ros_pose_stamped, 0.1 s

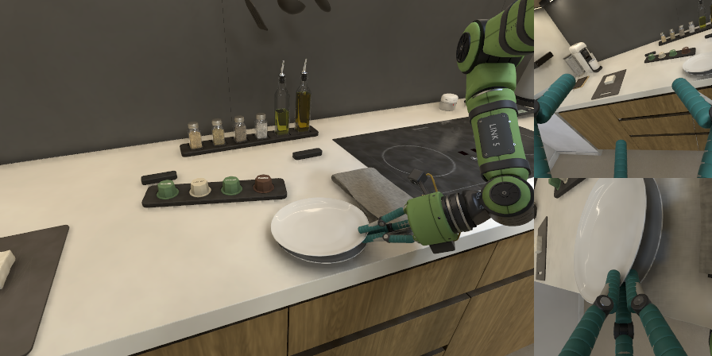R 168 -401 42, 61 -56 -56, -80 -44 -41, 8. L 421 111 378, 26 -96 -9, -96 -27 5, 102. Camera 494 -25 448, -27 -81 -51, -95 32 -2
right_pose: {position: {x: 0.1684, y: -0.4014, z: 0.0418}, orientation: {x: 0.710, y: -0.525, z: 0.466, w: 0.053}}
right_gripper: {position: 0.0079}
left_pose: {position: {x: 0.4211, y: 0.1109, z: 0.3778}, orientation: {x: 0.597, y: -0.432, z: 0.526, w: 0.425}}
left_gripper: {position: 0.1020}

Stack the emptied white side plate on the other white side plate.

right_pose: {position: {x: 0.1684, y: -0.4014, z: 0.0414}, orientation: {x: 0.711, y: -0.525, z: 0.464, w: 0.052}}
right_gripper: {position: 0.0000}
left_pose: {position: {x: 0.4211, y: 0.1109, z: 0.3779}, orientation: {x: 0.597, y: -0.432, z: 0.526, w: 0.425}}
